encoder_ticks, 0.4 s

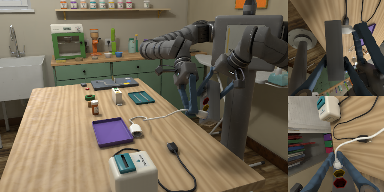R joints 76 33 -73 89 -136 67 82, 721 -69 162, 57 40 -72, -46 -57 -68, 7. L joints 74 7 -49 57 -135 123 22, 607 -46 186, -23 -54 -81, 36 -82 45, 47. Camera 1416 136 465, -83 -45 -33, -48 88 -1
2910,2421,1220,3059,504,2810,2978,7,2888,2124,1494,2702,516,3450,2295,47

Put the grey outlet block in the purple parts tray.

2904,2413,1216,3073,500,2812,2991,0,2882,2129,1501,2714,535,3420,2221,39
